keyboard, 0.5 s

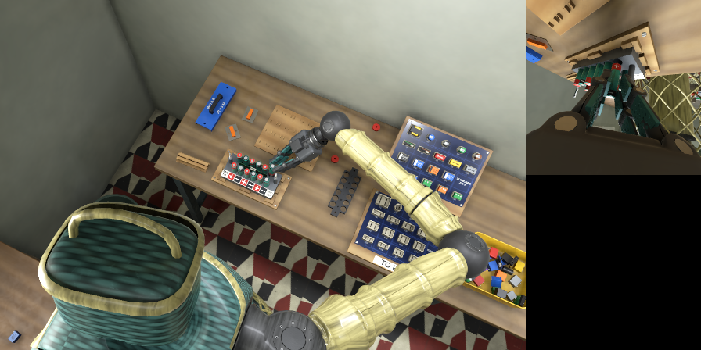R 66 1363 543, -66 71 -23, 33 0 -94, 17. Base. Camera 2269, 1 94 35, 100 -1 0

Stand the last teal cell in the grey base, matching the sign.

> a3 f17 s2 x17
